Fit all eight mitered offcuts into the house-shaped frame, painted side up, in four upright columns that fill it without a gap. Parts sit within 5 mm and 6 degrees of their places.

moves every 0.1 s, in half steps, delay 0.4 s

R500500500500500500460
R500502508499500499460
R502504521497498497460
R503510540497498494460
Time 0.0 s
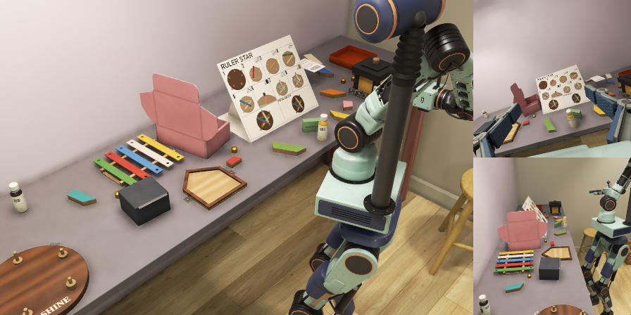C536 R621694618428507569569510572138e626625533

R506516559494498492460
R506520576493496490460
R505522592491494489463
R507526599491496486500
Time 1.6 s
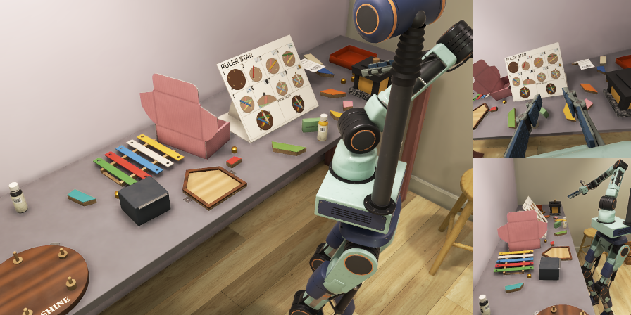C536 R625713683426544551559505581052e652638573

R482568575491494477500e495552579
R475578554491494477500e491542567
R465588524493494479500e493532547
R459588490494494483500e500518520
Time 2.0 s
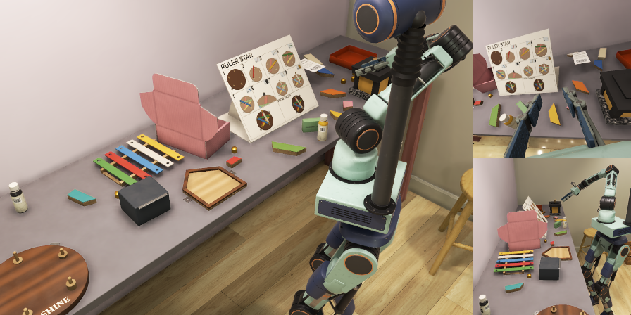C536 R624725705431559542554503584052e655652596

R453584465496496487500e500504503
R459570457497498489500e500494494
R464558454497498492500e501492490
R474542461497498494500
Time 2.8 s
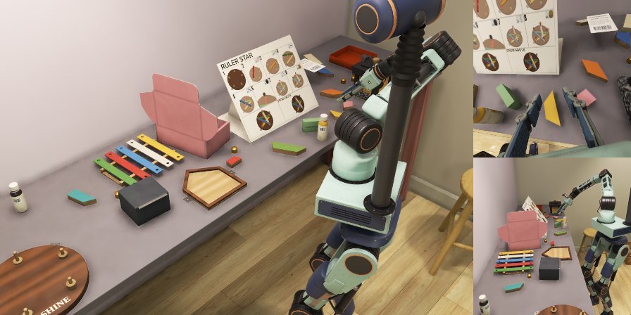C536 R609757702442575532547500588052e654659605

R499502499499498499500
hold
R500500500500500500500
hold
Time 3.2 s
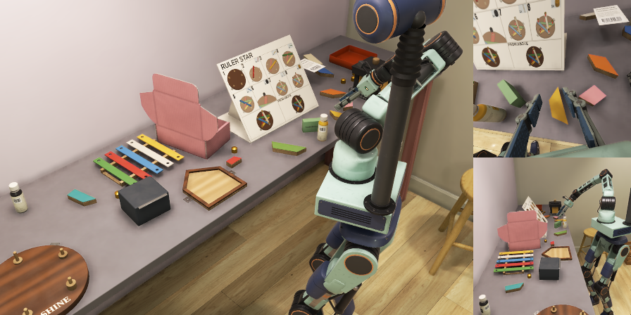C536 R607759700442575531547500588052e655659605

hold
hold
R506510500
R510520498
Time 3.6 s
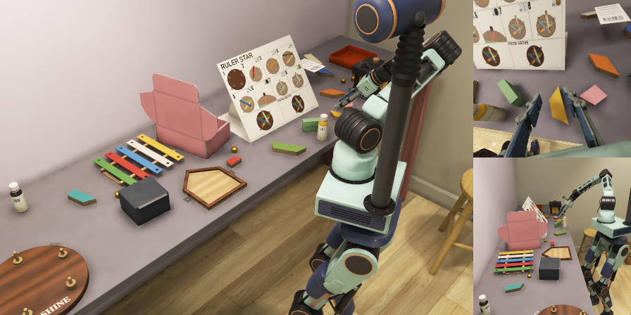C536 R607760699442575531547500588052e654659605

R511530497
R511536497
R507536499
R503528500499502499500
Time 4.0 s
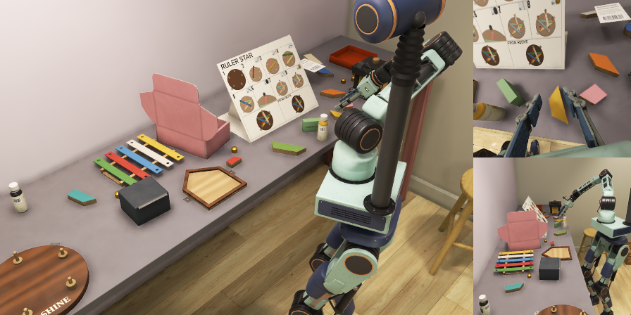C536 R608762699442575531547500588052e655660605

R500518500
R499508501
R500504500
hold
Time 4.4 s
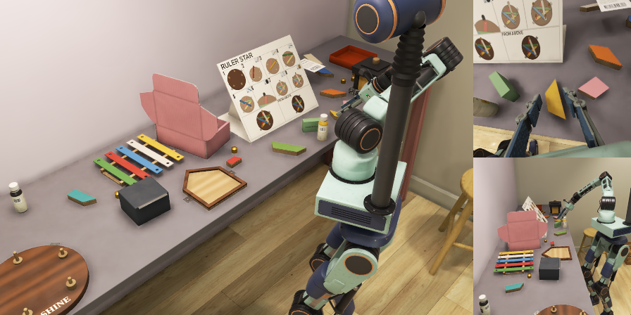C536 R610769699442576530547501588052e657665607

R499500499500500500460
R500500500500500500460
R500500500500500500460
R500500500500498500460
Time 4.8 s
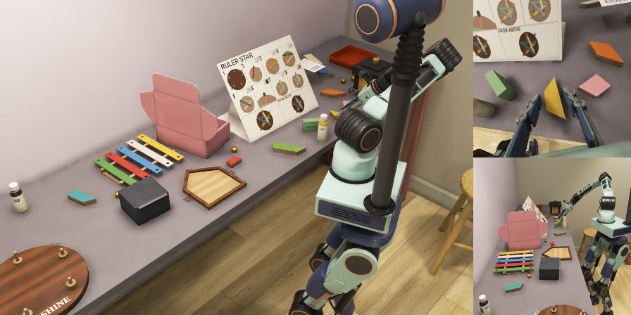C536 R609770699443576531547500588052e657665607

R500500500500498500464
R500500500500500500500
hold
hold
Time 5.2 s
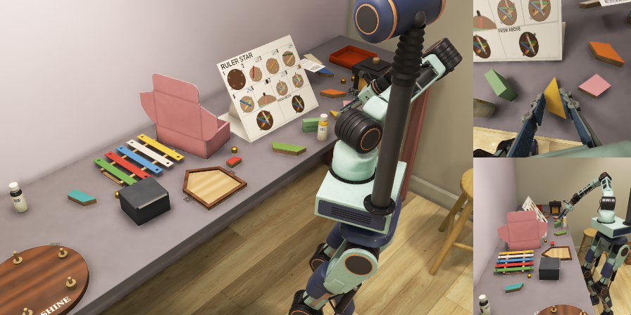C536 R609770699442576531547500588036e657665607

R500486500
R497470500
R491452497
R482438493500502500500
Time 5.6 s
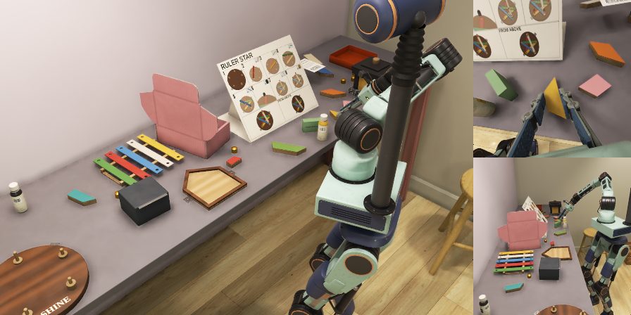C536 R609770699442576530547500588035e657665607

R457434483501504499500
R433436474503508497500
R418446470504512496500
R413456465503512494500
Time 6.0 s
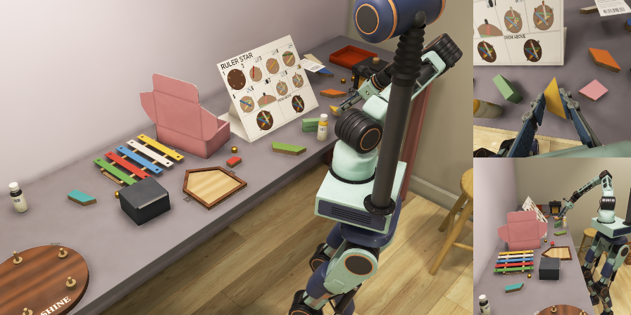C536 R607760698443576531548500588035e654658605

R409464464504514493500
R408470463507514493500
R408478463506514494500
R409482464503512497500
